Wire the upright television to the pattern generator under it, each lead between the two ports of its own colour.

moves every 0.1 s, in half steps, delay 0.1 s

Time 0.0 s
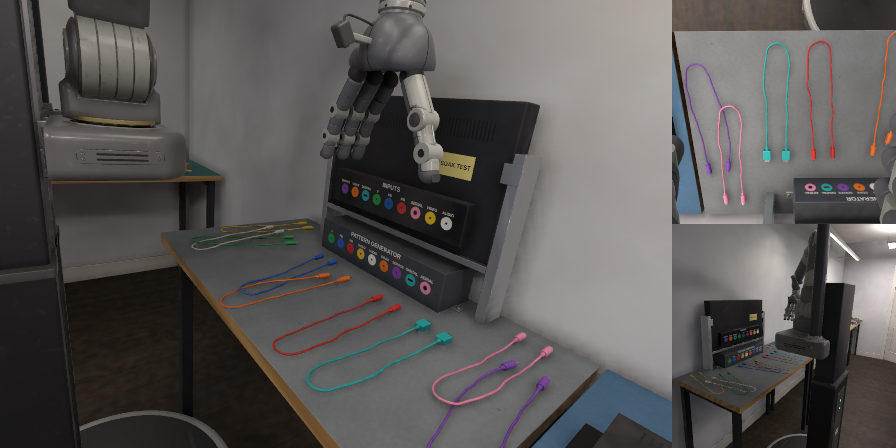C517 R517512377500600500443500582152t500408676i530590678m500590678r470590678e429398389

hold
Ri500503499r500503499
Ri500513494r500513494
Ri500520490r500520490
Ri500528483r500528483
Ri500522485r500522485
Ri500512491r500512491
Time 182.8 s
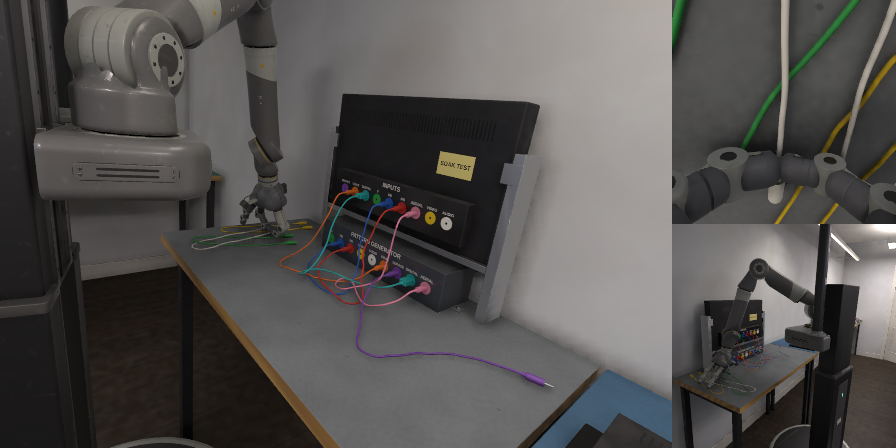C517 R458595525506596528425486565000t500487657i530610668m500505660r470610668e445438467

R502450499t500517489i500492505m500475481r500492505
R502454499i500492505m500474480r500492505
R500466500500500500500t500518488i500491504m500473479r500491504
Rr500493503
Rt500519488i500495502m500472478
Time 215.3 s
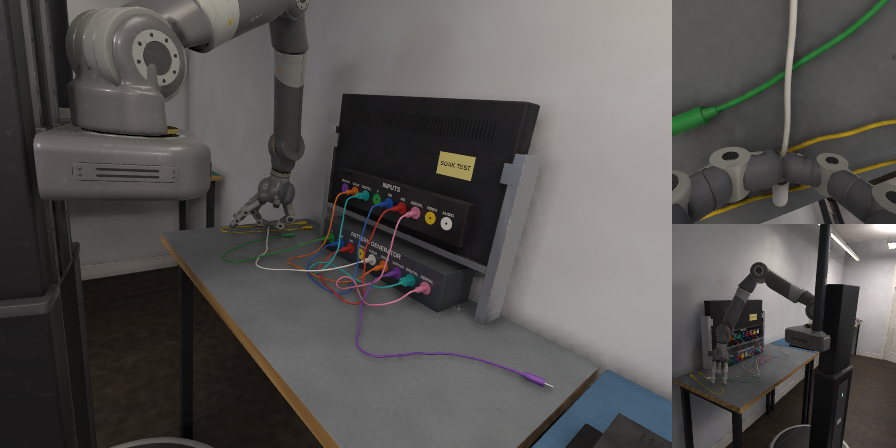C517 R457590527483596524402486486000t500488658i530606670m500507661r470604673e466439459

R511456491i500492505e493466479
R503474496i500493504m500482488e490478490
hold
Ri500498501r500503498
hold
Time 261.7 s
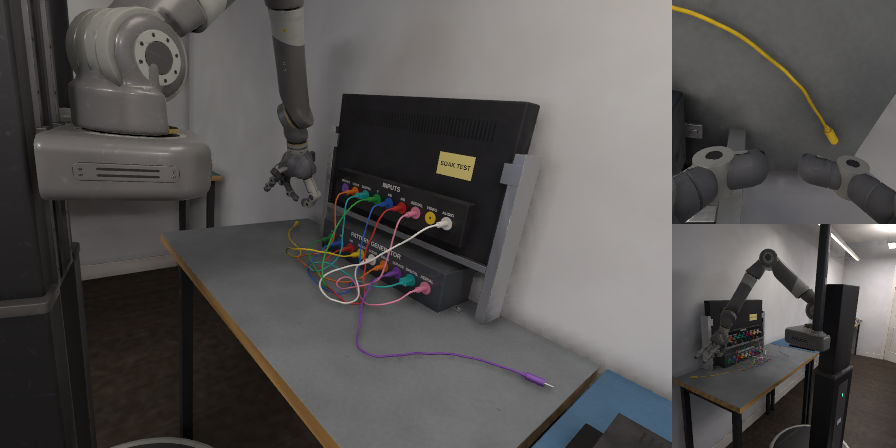C517 R477572533508595530424486563020t500477658i530625656m500520660r470624657e459427454

R486544583497494504500
R487542576498494501500
R488532561498496501500
R490522544499496503500
R497510524
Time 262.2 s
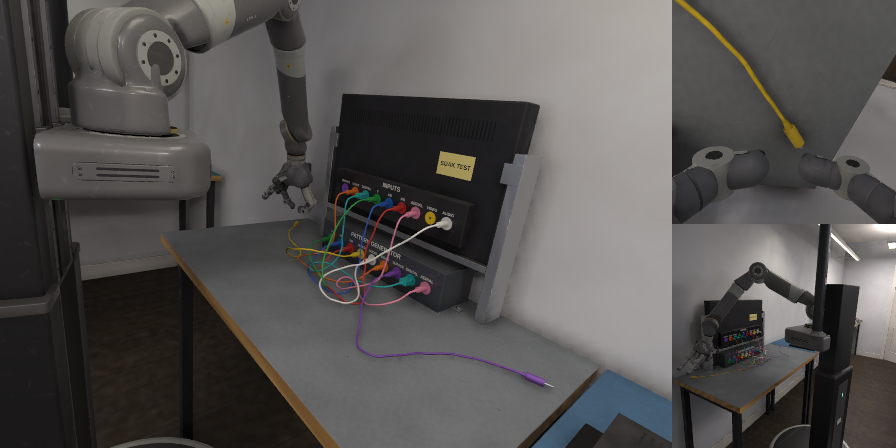C517 R474582552504596527421486560020t500477658i530625656m500520660r470624657e461444465

hold
R500500500
hold
Rt500501500m500499500
R494494494500496500500
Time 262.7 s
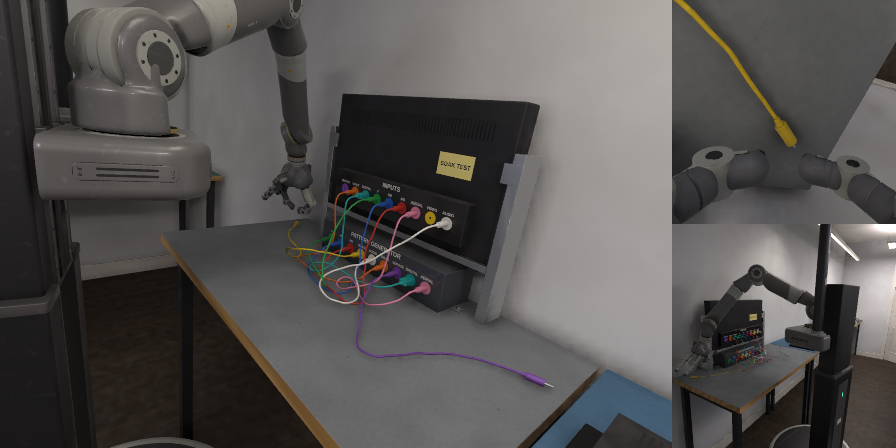C517 R474583553504596528421486560019t500477658i530625656m500520660r470624657e461445466

R484488488499488498500
R474484482497480499500e497480490
R468480479496474500500
R471482480496470500500
R481488486496470497500
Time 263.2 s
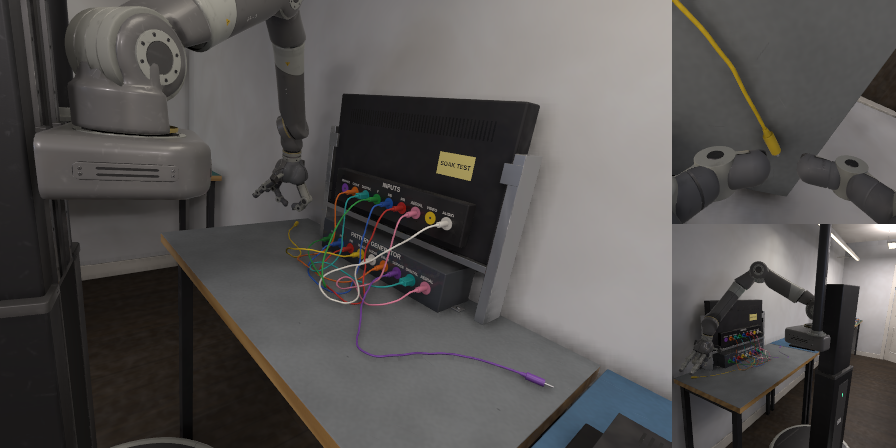C517 R468579549500597526412488545018t500478658i530625656m500519660r470624657e461441463

R495496498496470497500
R509504511496470500500
R522514520496470500500
R531522526497472499500
R530520525497476499500
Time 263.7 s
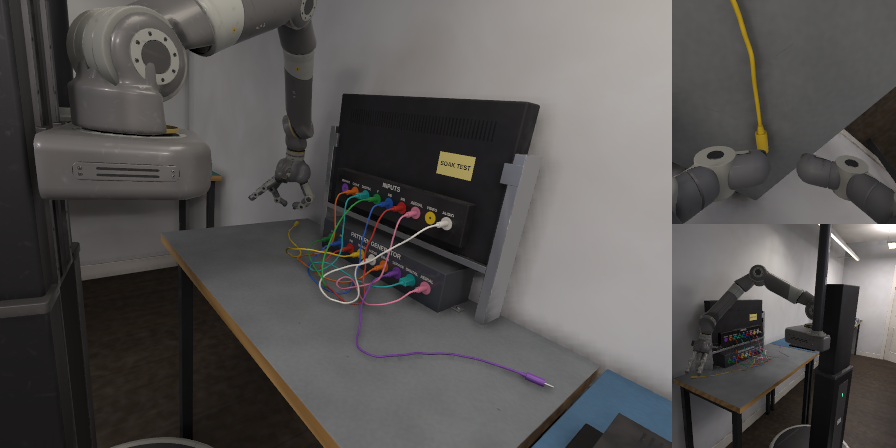C517 R469580550494597522402490518018t500478658i530625656m500519660r470624657e468445462

R522516520497482499500
R516508512499490498500
hold
hold
R500500500500500500500
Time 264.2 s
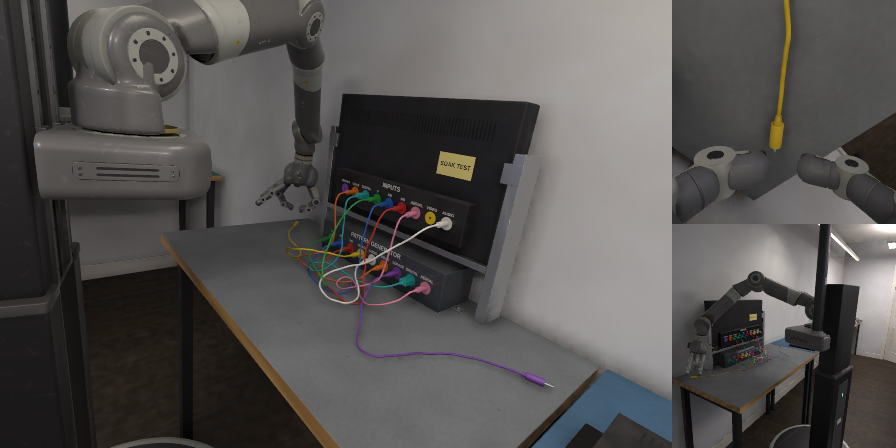C517 R474583554493598520401491507018t500478658i530625656m500519660r470624657e473453464

hold
hold
R498516492
R498540480
R497556479
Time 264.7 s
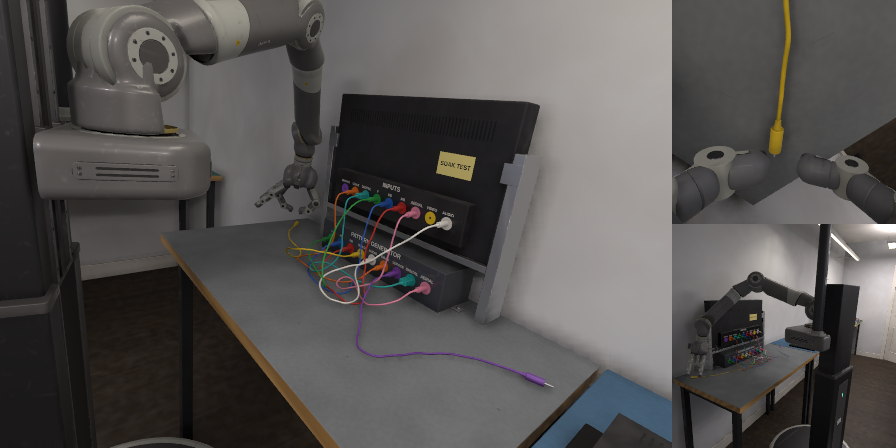C517 R473586553493598519401491507018t500478658i530625656m500519660r470624657e473454464

R498554485
R498540492
R501528497
R502516499
hold
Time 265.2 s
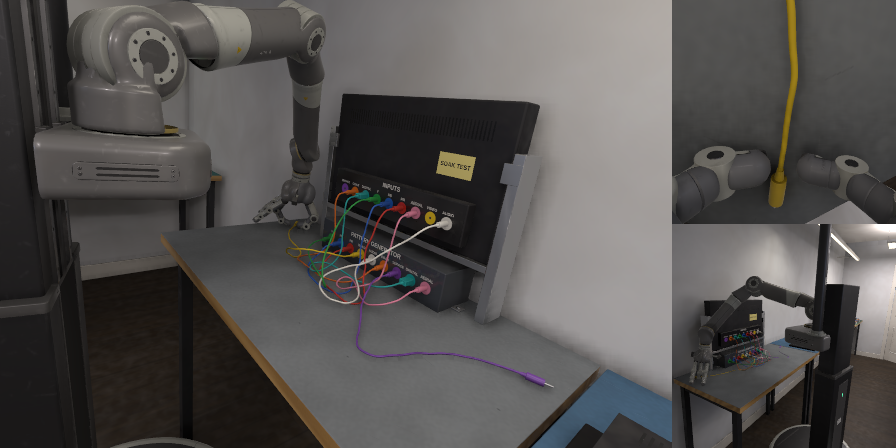C517 R473597550493598519401491507017t500478658i530625656m500519660r470624657e474461466

hold
Rt500504500m500495500
hold
Rm500495500
Rt500504500m500495500
Rm500495500
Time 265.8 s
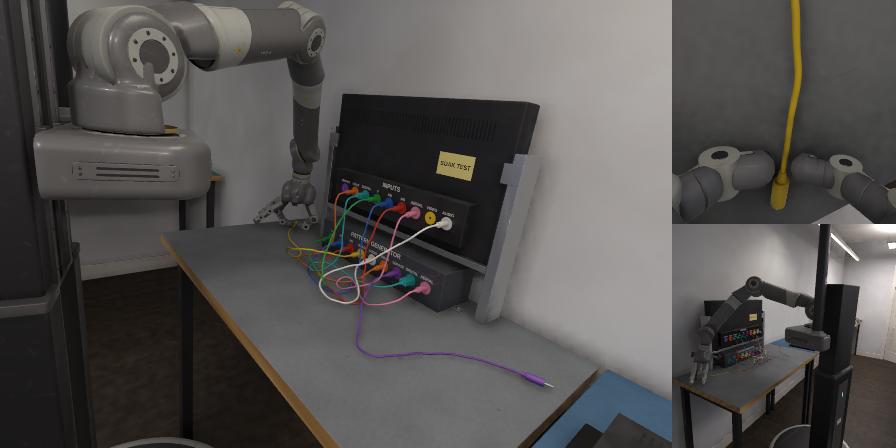C517 R474597550493598519401492507009t500482657i530625656m500514660r470624657e474461466

R496502500t500503500m500495500
Rt500504500m500495500
Rm500495500
Rt500504501m500495500
R501502497t500504500m500494499
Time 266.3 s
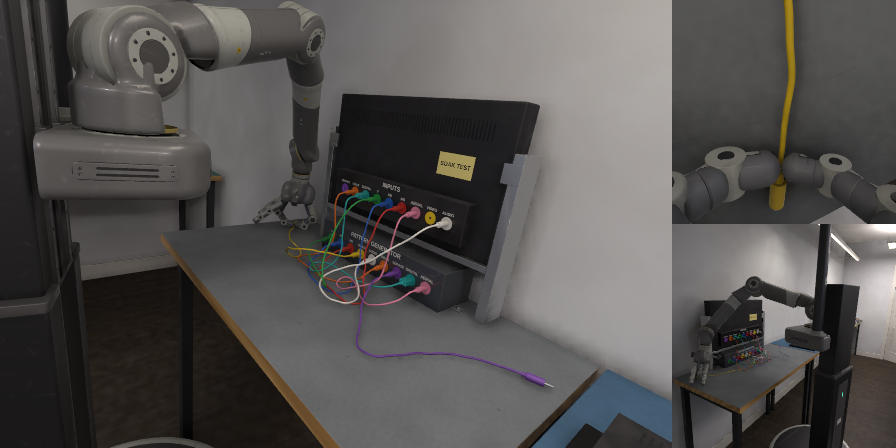C517 R473597550493598519401492507000t500485658i530625656m500508661r470624657e474461466

Rt500505500m500495499
Rt500505497i500498502m500491494r500499501
Rt500513491i500493506m500478484r500494505
Rt500520485i500493506m500468473r500493506
R500498500t500521485i500492506m500466471r500492506
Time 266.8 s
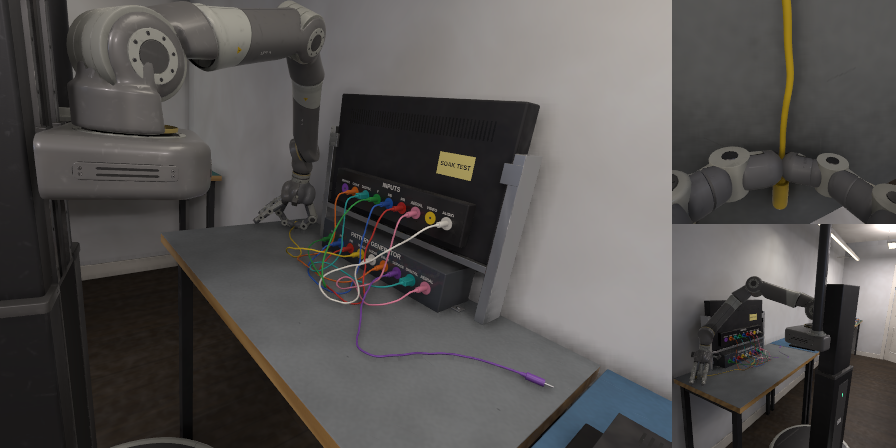C517 R473597550493598519401492507000t500488657i530621660m500506661r470621659e474461466

R500488500i500492506r500492506
R500474500i500492506m500467472r500492506
R500458500t500518488i500492505m500470477r500492505
R500448500t500515490i500492505m500475481r500492505
R500450500t500512493i500492505m500479486r500492505
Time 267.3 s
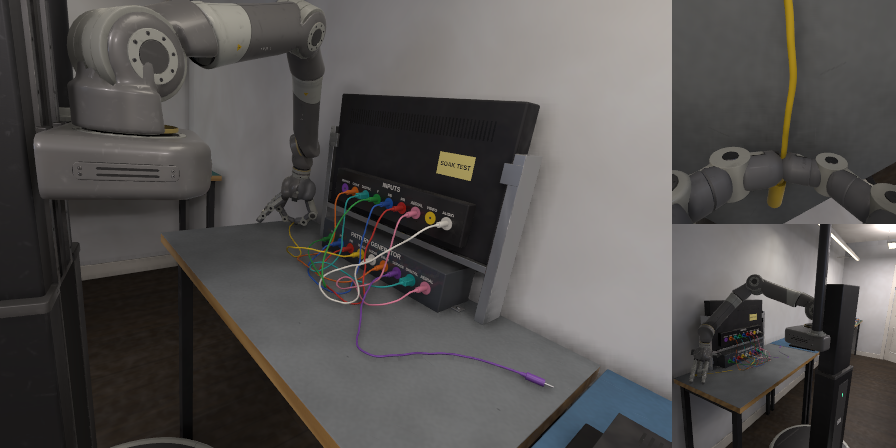C517 R473591550493598520401492507000t500488658i530609669m500506661r470609668e474455464

R500460500t500510494i500492505m500482488r500492505
R500478500i500492505r500492504
Rt500511493i500493504r500491504
Rr500493503
Ri500498500
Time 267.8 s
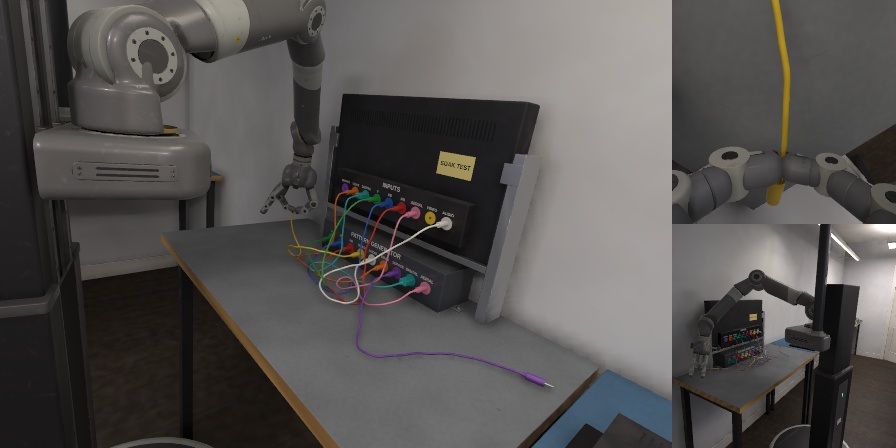C517 R473584550493598519401491507000t500487658i530598675m500506661r470597675e473451462

hold
R498494497i500499500
R487478489502504499500i500498501
R475456480502506499500
R460436469499508498500
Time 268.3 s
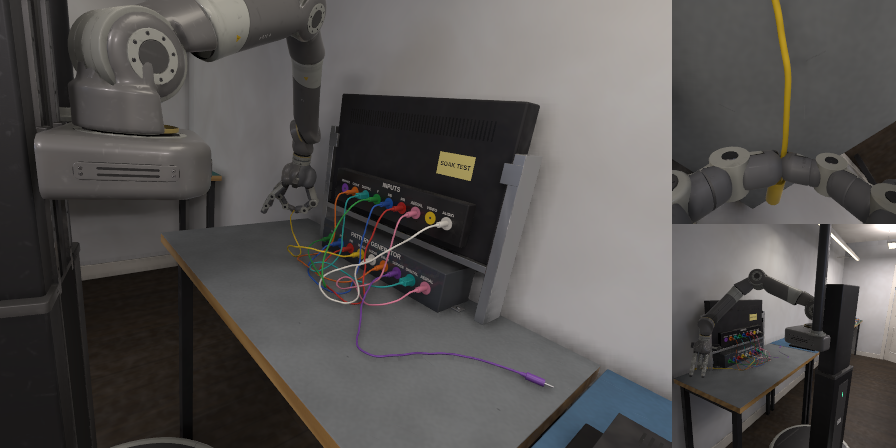C517 R471581549493598520401492509000t500487658i530595676m500506661r470594676e471445460

R453424464499510498500t500512492m500480486
R449416462499512498500
R449414457499512498500t500514491m500477484
R453416453499512498500t500516489m500474480
R464422447499514498500t500518487m500471477
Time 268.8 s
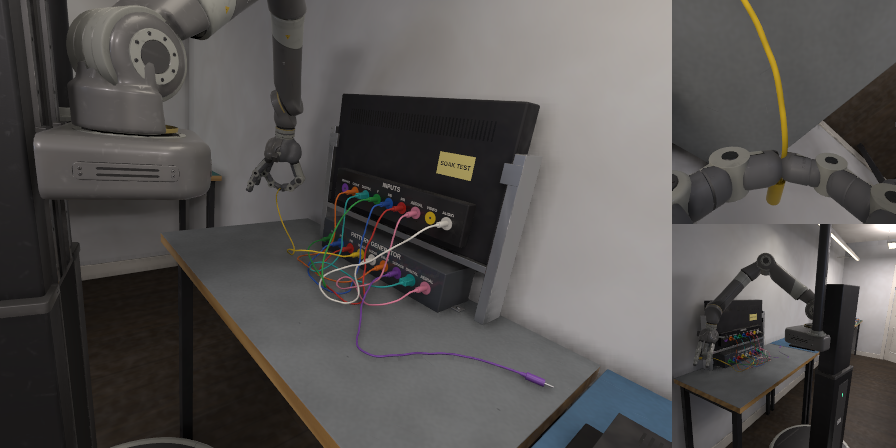C517 R458559538498598521402494519000t500487658i530594677m500506661r470594676e459422449

R492436431499516498500t500520486m500469474
R521454418497514499500t500522484m500466471
R546474413497514499500
R560490414497514499500
R564496417499512498500t500520486m500468474
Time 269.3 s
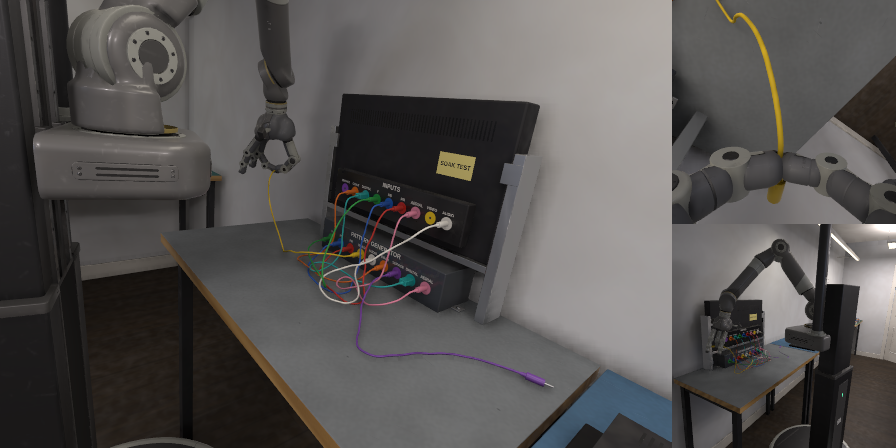C517 R460546520502598521405495531000t500488658i530594677m500506661r470594676e454409434

R565498419499512498500t500518487i500499500m500470477r500499501
R564498417498512497500t500515490i500495502m500475482r500495502
R566498418498512497500t500512492i500494502m500479486r500494502
R566496418499512498500t500511493i500498501m500481488r500497501
R565496416497512499500i500502499r500502500e497486458
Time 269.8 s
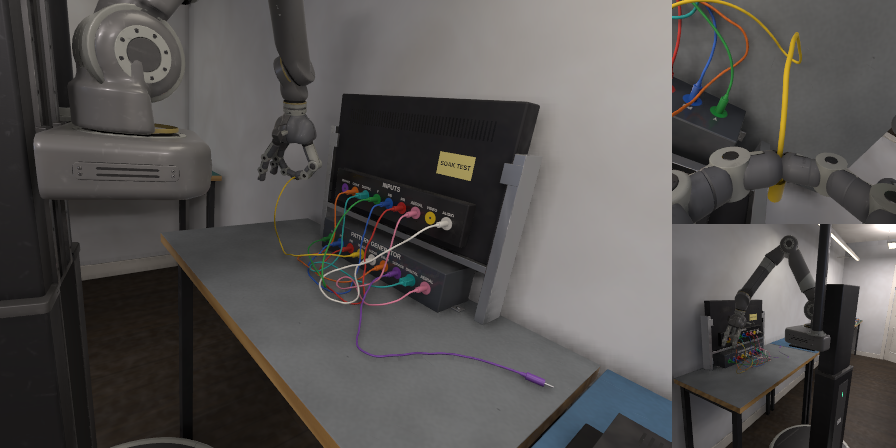C517 R480545494507598521410498543000t500487658i530590678m500506661r470590678e456402417

R564498417496512497500r500504499
R563498419498512497500i500503499
R564498417499512498500
R567496415499512498500i500502499r500501499
R566496418498512497500
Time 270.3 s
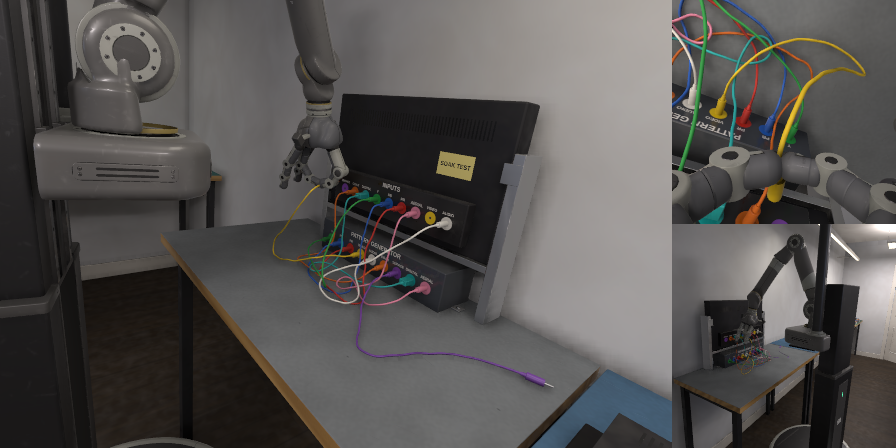C517 R498544471511598519415499553000t500487659i530593677m500506661r470593677e456399406

R564498417498512497500
R564498417499512498500
R565496419499512498500r500501500
R567496419498512497500
R569498423498512497500t500513492m500480486
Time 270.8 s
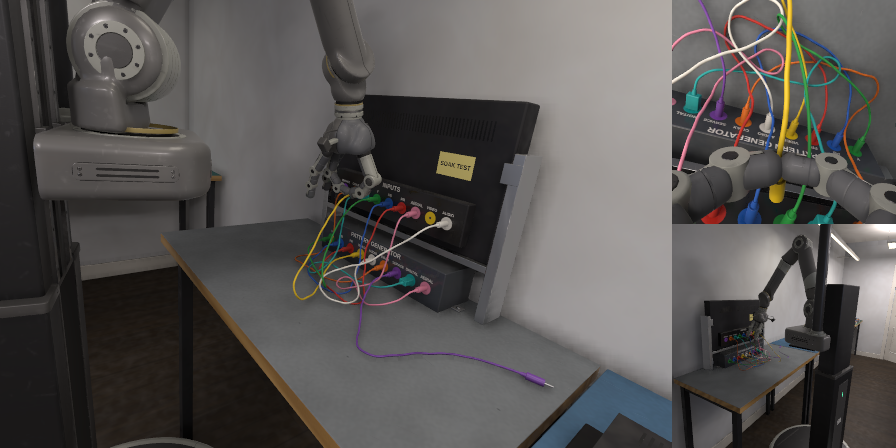C517 R516543448515597517422501562000t500487659i530594676m500506661r470594676e459399396

R578498430498512497500t500511492m500481487
R582502441497512499500
R578514464497510499500
R569526485499508498500t500513492m500480486
R550532504
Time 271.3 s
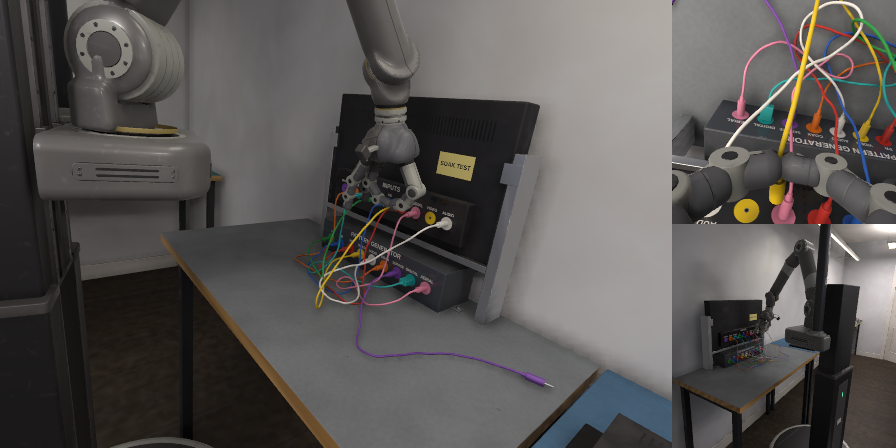C517 R537545433517597514429503570000t500487659i530594676m500506661r470595676e470404392

R531532515t500515490m500476483
R512518514t500517489m500473480
Rt500519487m500471477
Rt500516490i500497501m500475482r500497501
Rt500512492i500496502m500480486r500496502
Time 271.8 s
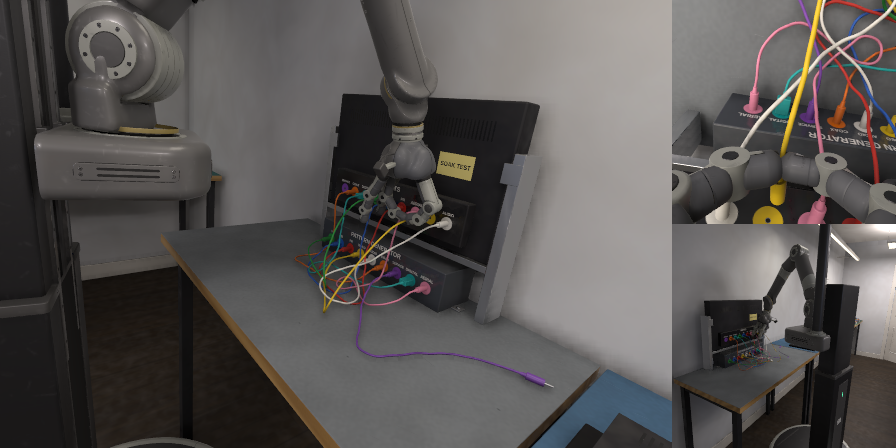C517 R543550435518597514429503571000t500488659i530594676m500506661r470595676e476407394

Rt500511493i500498501m500481488r500498501
Ri500501500m500481487
R500500500r500501499
Ri500502499
Rr500501499
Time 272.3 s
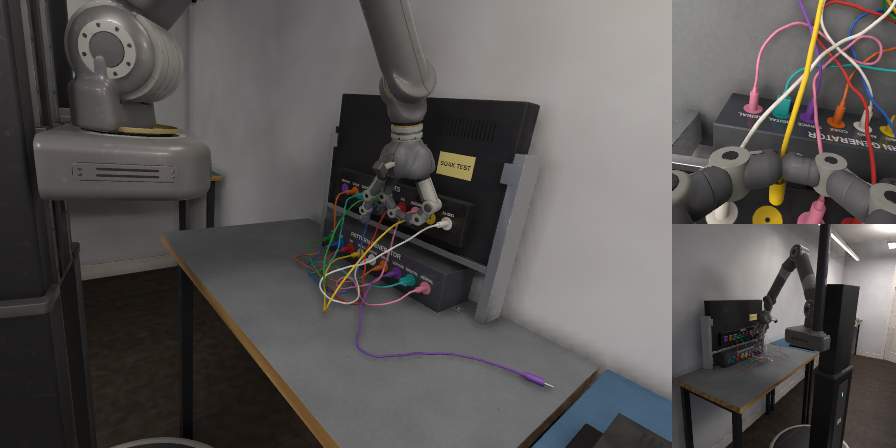C517 R543550435518597514429503571000t500487659i530593677m500506662r470593677e476407394

hold
R500500500503502501500i500501500r500501500
R504498503510508506500
R506498506518514513500
R506498506522516515500t500513492m500479486
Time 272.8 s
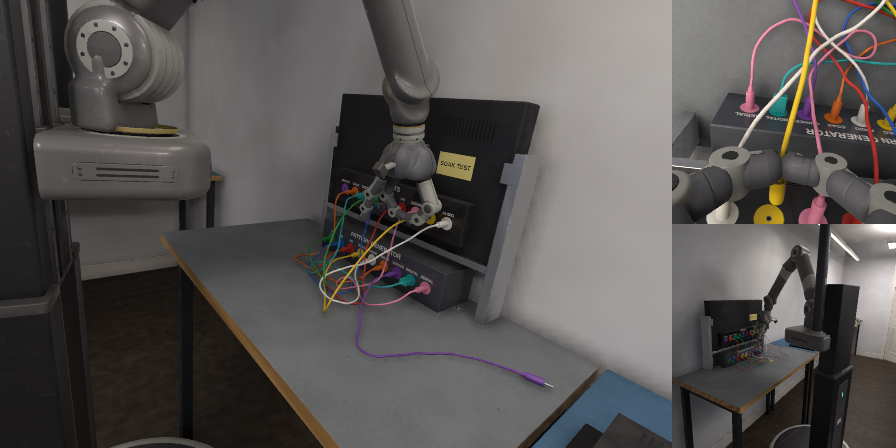C517 R543550435516597518432497573000t500487659i530595677m500506662r470595676e477407392

R508498507522516515500
R513496511t500512492m500480486r500499500
R517500514504502503500t500513491m500479485
R515502515t500512492i500499500m500480486
R511504512m500481487
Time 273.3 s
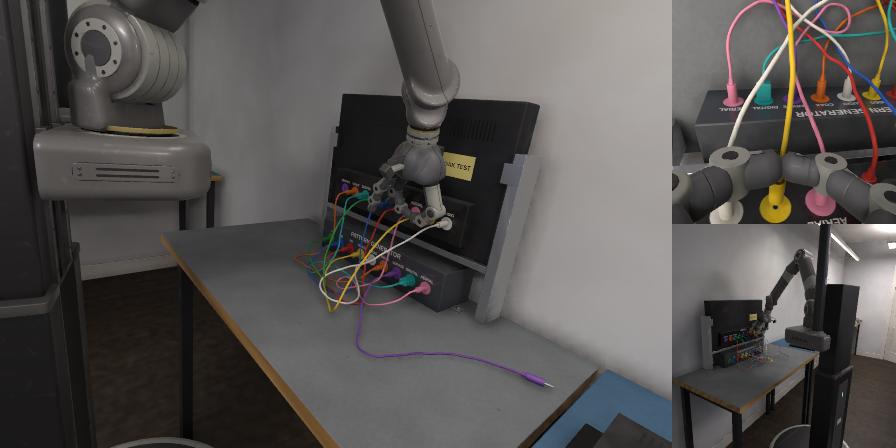C517 R546550439510595528440483578000t500487659i530594677m500506662r470593677e482411384

R511504508r500501500
R510502506502500499500i500501500
R512498505503498496500
R515496503503496496500t500514491m500478484
Rt500516489m500475481
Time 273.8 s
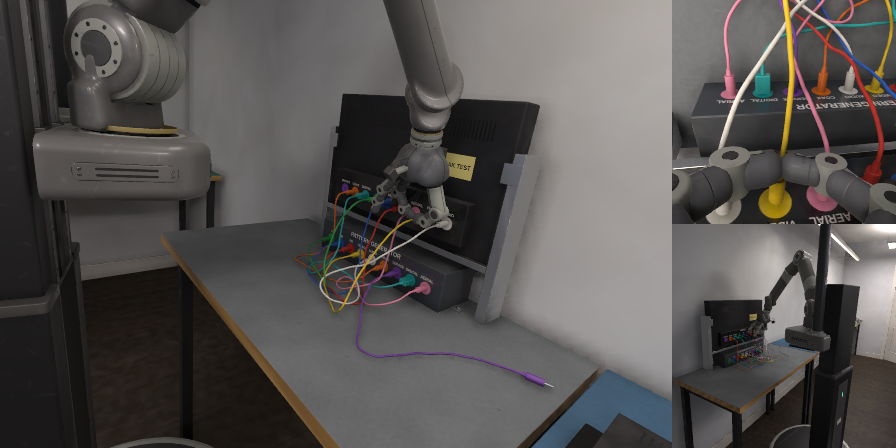C517 R549550440510595529439483577000t500487659i530595677m500506662r470595676e484413384

R508498507i500501499r500501499
R507500508t500514491i500503498m500477484r500503498
Rt500512492i500507497m500480486r500506497
Rt500510494i500509495m500484490r500509496
Rt500508495i500510495m500487492r500510495
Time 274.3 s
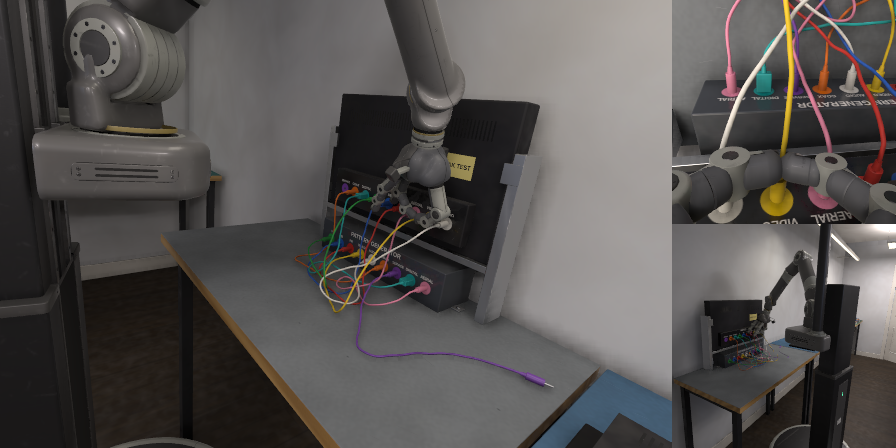C517 R549550440510595530439482577000t500487659i530601674m500506662r470600674e485413383

Rt500505497i500510494m500491495r500510494
R508498507501498497500i500510494m500492495r500510494
R512498509503496494500t500505497i500508494r500509494
R518498513507494492500i500506495r500507495
R522500515505494493500i500504497
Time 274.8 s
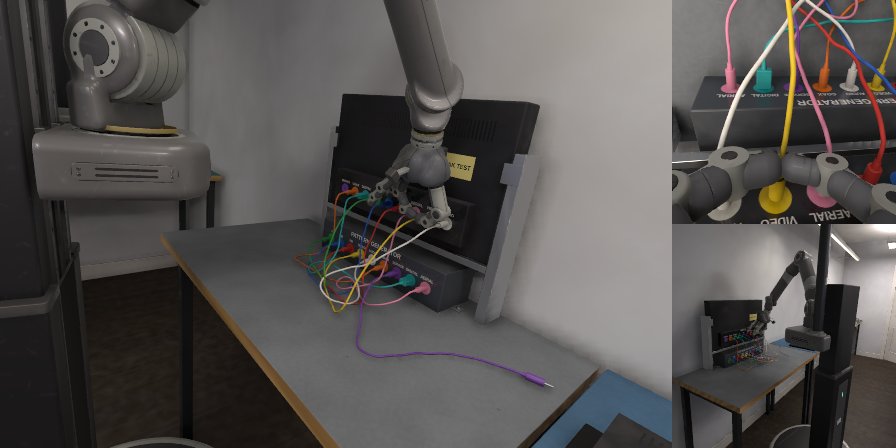C517 R550550440512594532436483575000t500487659i530614665m500507661r470614665e485413381

R523500517i500503498r500503498
Ri500502499
R517498514
hold
hold
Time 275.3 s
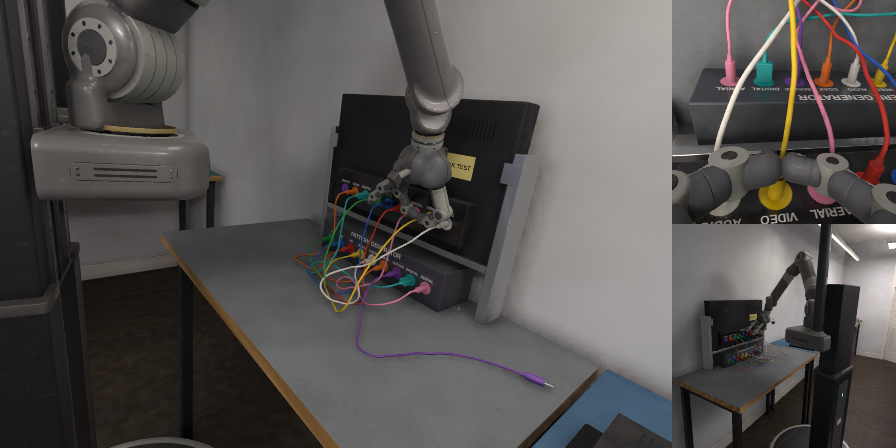C517 R551551441513593533436483575000t500487659i530617663m500507661r470617663e486414381

R508498507
R500498500
R496498497500498500500
R495498496
R496498497m500490495
